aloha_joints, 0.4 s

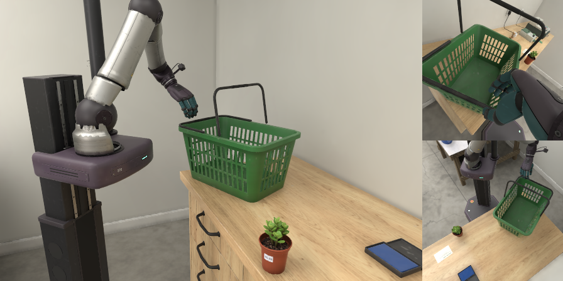R joints -65 31 44 99 -60 83 157, 128 465 276, 11 27 -96, 93 -37 0, 34, tips 15 22 124, 21 71 125, 4 71 125, -13 72 122, -27 74 109. Torso joints 841. Camera 713 -664 527, -38 88 -28, 92 40 0
[-1.138, 0.550, 0.773, 1.722, -1.044, 1.457, 2.738, 0.35, 0.015, 0.022, 0.124, 0.021, 0.071, 0.125, 0.004, 0.071, 0.125, -0.013, 0.072, 0.122, -0.027, 0.074, 0.109, 0.841]

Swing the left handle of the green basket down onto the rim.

[-0.932, 0.334, 0.824, 1.688, -0.939, 1.470, 2.449, 0.35, 0.015, 0.023, 0.124, 0.021, 0.071, 0.125, 0.004, 0.071, 0.125, -0.013, 0.072, 0.122, -0.027, 0.074, 0.109, 0.841]
